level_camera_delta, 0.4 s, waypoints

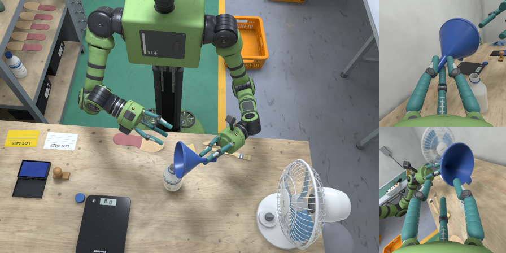R -30 874 432, 88 22 -41, -40 -13 -91, 51. L 106 911 369, -73 -19 -65, -64 -14 76, 20. Camera 1202, 5 88 47, 100 -6 0

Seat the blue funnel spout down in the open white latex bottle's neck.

R506502496499500500500 L499498501500500502481
